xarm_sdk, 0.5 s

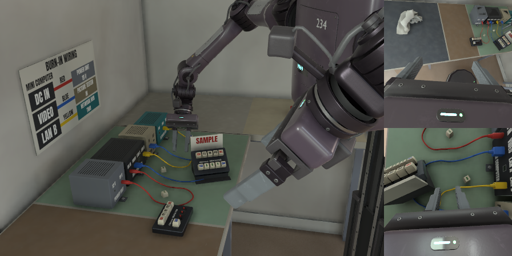R 348 -500 71, 19 52 -83, 94 -33 0, 32. L 362 327 450, 44 -52 -73, -63 -76 15, 110. Base. Camera 506 729 687, -15 -90 -40, -98 18 -3
right.set_servo_cartesian([347.5, -500.1, 71.4, 179.8, -33.7, 70.7])
right.set_gripper_position(244)
left.set_servo_cartesian([362.0, 326.6, 450.3, 168.0, -41.5, -31.5])
left.set_gripper_position(850)
base.move(0.0, 0.0, 0.0)

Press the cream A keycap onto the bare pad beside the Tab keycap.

right.set_servo_cartesian([263.2, -556.1, 48.6, 179.9, -33.4, 71.6])
left.set_servo_cartesian([361.7, 326.5, 450.3, 168.0, -41.5, -31.5])
base.move(0.1, 0.1, 0.0)
